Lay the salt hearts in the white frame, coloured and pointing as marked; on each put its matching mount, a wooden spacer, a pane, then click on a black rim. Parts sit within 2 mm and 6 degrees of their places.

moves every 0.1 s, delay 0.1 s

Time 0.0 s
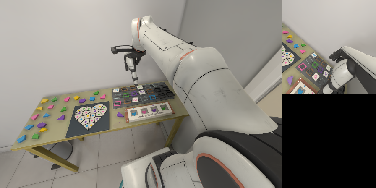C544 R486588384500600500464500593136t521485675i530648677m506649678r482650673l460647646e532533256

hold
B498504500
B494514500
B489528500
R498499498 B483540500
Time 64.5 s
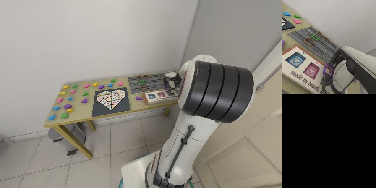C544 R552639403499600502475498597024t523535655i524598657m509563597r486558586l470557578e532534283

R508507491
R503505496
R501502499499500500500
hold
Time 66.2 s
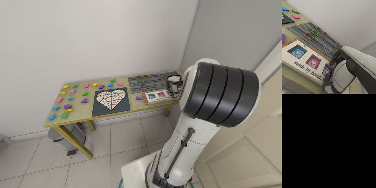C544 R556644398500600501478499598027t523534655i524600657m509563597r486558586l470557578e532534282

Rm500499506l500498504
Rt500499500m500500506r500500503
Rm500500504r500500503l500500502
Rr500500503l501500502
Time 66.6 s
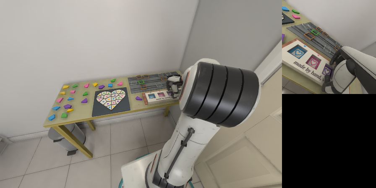C544 R556644398500600501478499598028t523532655i524601657m509562604r486558590l469555582e532534282

Rr499500503l501500502
Rr500499502
Rl500500501
R499498500m500500501
R497494501500502500500
R494489504500505500500
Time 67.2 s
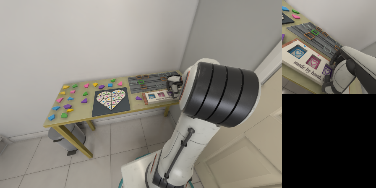C544 R556644398500600501478499598028t523532655i524602657m509562605r486557594l470555584e532534282

R488490508500510500500
R481493512500514500500
R479496514500514499500
R480497514500513499500
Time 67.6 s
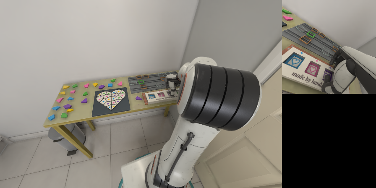C544 R551640402499600500492499600028t523532655i524602657m509562606r486557594l470555585e530534280

R481498513501513500500
R482499512501513500500
R481499512500514500500
R482499512500513500500
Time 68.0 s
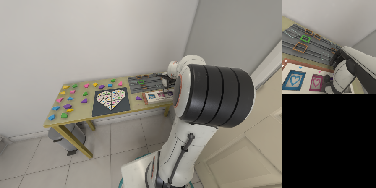C544 R543639407500600501512499599028t523532655i524602657m509562606r486557594l470555585e528534281

R482499512501513500500
R482499512501514500500
R479500514500516500500
R474500518500519500500
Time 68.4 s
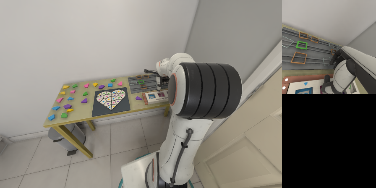C544 R536639412500600501529499596028t523532655i524602657m509562606r486557594l470555585e527534284

R470499521500522499500
R468499523500524499500
R465500525500526499500
R464500525500527499500
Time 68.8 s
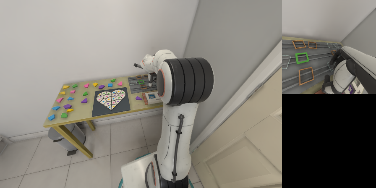C544 R523639422500600501560499580028t523532655i524602657m509562606r486557594l470555585e522538296

R464500525500527500500
R466501524500525500500
R469503522500523500500
R475506517500519500500
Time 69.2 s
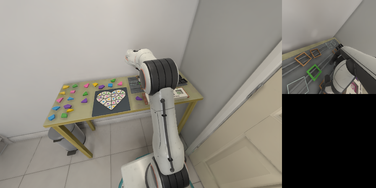C544 R508639432501600501587499550028t523532655i524602657m509562606r486557594l470555585e511548316

R481508513499514501500
R488510508499509501500
R495509503
R499505500500501500500
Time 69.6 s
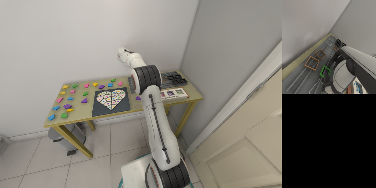C544 R499642438501600500596499529028t523532655i524602657m509562606r486557594l470555585e504561328

hold
hold
hold
hold
R500504500
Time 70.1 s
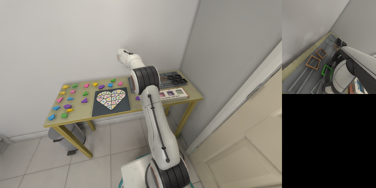C544 R498644438501600500596499528028t523532655i524602657m509562606r486557594l470555585e503562329

R500508500
R500509499
R500505499
R501502499
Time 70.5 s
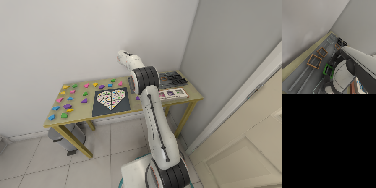C544 R498647438501600500596499528028t523532655i524602657m509562606r486557594l470555585e503563329

hold
R501500499
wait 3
Rt501507500i500495499
Ri500495500
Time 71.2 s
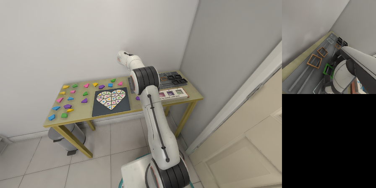C544 R498647439501600500596499528028t523532654i524602657m509562606r486557594l470555585e503563330

Ri501495500
Rt500501499i500498499m500500499
Rt500502499m500500496r500501497l500501497
Ri500498499m500499495r500500496l501500496
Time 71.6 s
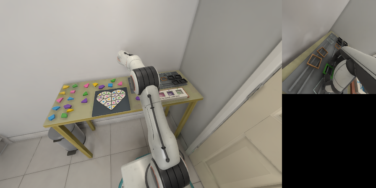C544 R498647439501600500596499528024t524535655i524599657m509562605r486557593l470555584e503563330

Rm500500495r500500496l501501496
Rm500500496r499501496l500501497
hold
hold
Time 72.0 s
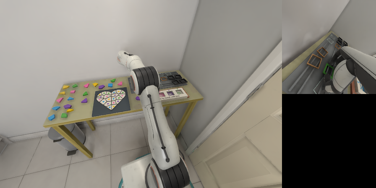C544 R498647439501600500596499528024t524535654i523599656m509561599r486558588l470557579e503563330

R502492499m500501499r500501499l501500499
R505485498
R515481493
R527483487
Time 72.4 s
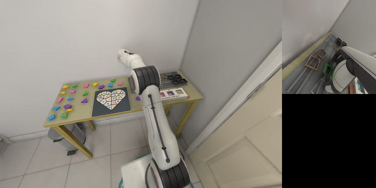C544 R500643438501600500596499528024t524535655i523599657m509562597r486559587l470557578e504562329

R538487481500501500500
R545492478
R548497477500501500500
R549498476500501500500
